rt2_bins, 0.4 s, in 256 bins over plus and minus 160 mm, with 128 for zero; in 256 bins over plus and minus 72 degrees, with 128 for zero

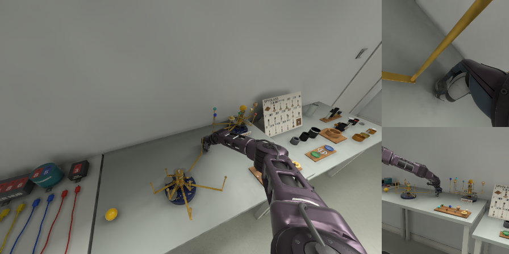R 609 -328 15, 0 0 -100, 99 14 0, 16, tips 13 18 105, 13 57 106, 6 37 62, -8 34 56, -18 33 50. Base. Camera 131 -35 635, 72 -29 -63, -38 -93 0

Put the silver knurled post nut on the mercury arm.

0 127 128 142 128 128 131 253 130 140 124 130 116 123 128 128 125 128 128 126 128 128 126 128 128 128
